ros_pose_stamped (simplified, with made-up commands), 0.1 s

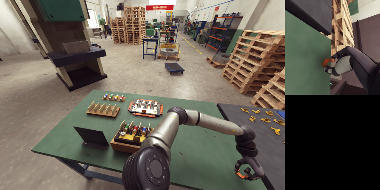R -371 -287 896, 24 24 -94, -70 71 0, 13, tips 13 20 104, 13 55 105, 6 37 54, -9 35 49. Base. Head -80 38. Camera 62 -88 1457, 14 -78 -62, -98 -17 0
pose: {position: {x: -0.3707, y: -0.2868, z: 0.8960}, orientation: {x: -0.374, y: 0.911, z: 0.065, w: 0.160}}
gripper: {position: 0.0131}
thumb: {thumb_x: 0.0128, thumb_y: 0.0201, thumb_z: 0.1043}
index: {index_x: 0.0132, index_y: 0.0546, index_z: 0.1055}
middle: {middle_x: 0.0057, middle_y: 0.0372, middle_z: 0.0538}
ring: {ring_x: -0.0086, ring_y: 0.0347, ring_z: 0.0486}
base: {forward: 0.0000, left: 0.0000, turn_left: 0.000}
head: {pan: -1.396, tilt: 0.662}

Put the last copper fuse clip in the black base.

pose: {position: {x: -0.3242, y: -0.3202, z: 0.9113}, orientation: {x: -0.507, y: 0.846, z: 0.080, w: 0.144}}
gripper: {position: 0.0000}
thumb: {thumb_x: 0.0135, thumb_y: 0.0315, thumb_z: 0.1018}
index: {index_x: 0.0141, index_y: 0.0439, index_z: 0.1019}
middle: {middle_x: 0.0057, middle_y: 0.0377, middle_z: 0.0532}
ring: {ring_x: -0.0087, ring_y: 0.0356, ring_z: 0.0467}
base: {forward: 0.0001, left: 0.0001, turn_left: 0.000}
